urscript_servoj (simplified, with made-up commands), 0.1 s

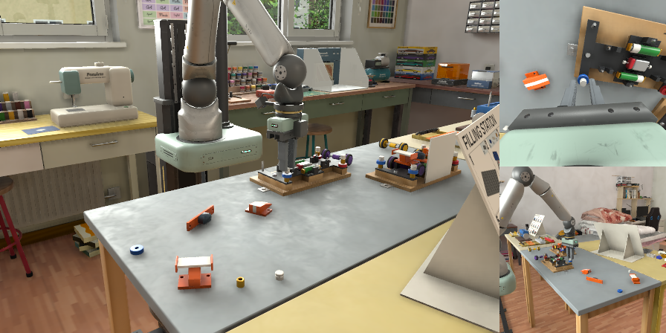R joints 24 26 27 116 -17 42 -1, 490 -7 77, 0 0 -100, -26 96 0, 24. Torso joints 465. Camera 1189 -623 373, -77 56 -31, 58 81 0
servoj([0.4122, 0.4496, 0.4769, 2.0215, -0.3008, 0.7339, -0.0173])
rq_move(200)
set_torso([0.465])

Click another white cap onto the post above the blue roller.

servoj([0.4173, 0.4374, 0.4833, 2.0170, -0.2909, 0.7501, -0.0260])
